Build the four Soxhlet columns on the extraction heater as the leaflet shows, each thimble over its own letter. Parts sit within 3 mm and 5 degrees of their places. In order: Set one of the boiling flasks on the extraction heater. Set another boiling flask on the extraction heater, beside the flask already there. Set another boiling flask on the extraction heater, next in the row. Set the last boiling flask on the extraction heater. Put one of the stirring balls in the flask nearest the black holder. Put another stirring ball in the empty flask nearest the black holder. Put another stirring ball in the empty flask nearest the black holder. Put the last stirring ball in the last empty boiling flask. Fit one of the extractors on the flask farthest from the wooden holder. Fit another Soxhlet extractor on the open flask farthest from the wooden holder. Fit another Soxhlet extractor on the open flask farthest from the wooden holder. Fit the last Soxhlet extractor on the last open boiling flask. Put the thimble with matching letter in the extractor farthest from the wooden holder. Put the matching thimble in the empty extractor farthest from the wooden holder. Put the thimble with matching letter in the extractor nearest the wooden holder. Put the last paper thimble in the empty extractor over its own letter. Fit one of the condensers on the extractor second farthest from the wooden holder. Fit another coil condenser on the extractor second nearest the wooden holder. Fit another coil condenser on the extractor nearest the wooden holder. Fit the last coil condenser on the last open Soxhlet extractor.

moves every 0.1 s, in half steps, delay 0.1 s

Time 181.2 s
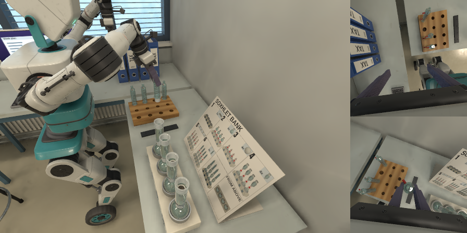C540 R480596431531593518550500413032e454535344 L408582511500600500531500405128e354550551

R522452400500532500500e467494436
R524454398498532501500e466494442
R523454397497532500500
R521458395497532500500
R523462394498532501500
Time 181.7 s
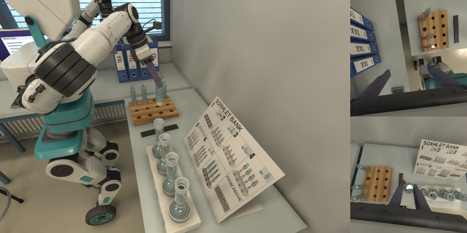C540 R485582403535593509522501403032e446535326 L408582511500600500531500405128e354550551

R524468393498532501500
R525474390499534498500
R525478390499534498500e471518456
R523482388497532500500e472518461
R523486388498532501500e475522464
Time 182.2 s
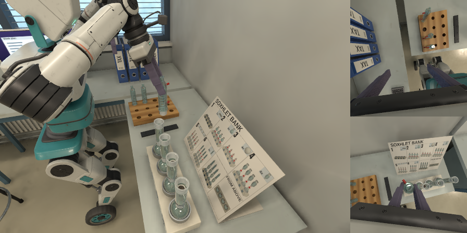C540 R491574374536593498492501400032e438540313 L408582511500600500531500405128e354550551

R523492388500532500500
R523496388499532498500
R523500388497530500500
R523504394497526500500
R520510407497522500500
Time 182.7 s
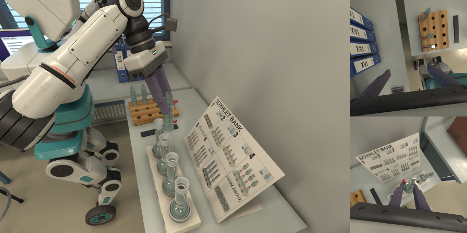C540 R497572344533593488464501407032e432548303 L408582511500600500531500405128e354550551

R514518433
R507522462500504500500
R504514486500502500500
hold
R500500500
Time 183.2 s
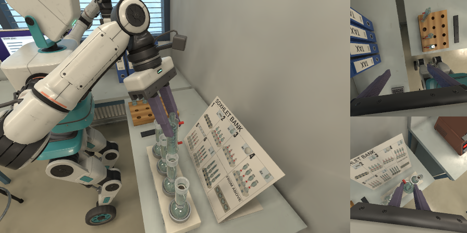C540 R500577329532594484455500411032e430554299 L408582511500600500531500405128e354550551

R500500500
hold
hold
hold
R500510500
R498520501
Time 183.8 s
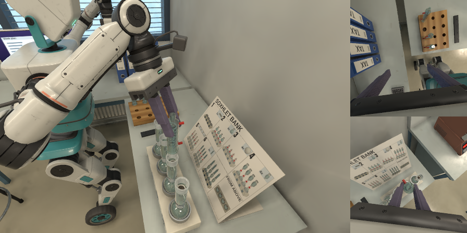C540 R500577329532593484454500411032e430554299 L408582511500600500531500405128e354550551

R498524501
R500522500
R500522500e491506492
R500522500
R500520500
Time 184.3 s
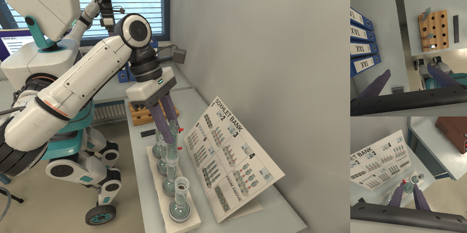C540 R500584329532593484454500411032e428557297 L408582511500600500531500405128e354550551

R500520500
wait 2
R500500500
hold
R500502500500500500524
hold
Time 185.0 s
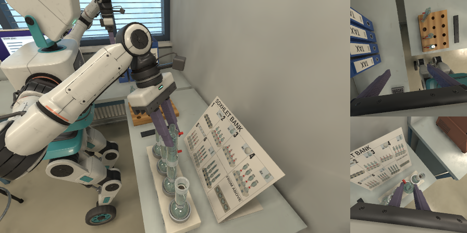C540 R500586329532593484454500411032e428558297 L408582511500600500531500405128e354550551

hold
R500500500
hold
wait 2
R500482500
R500460500
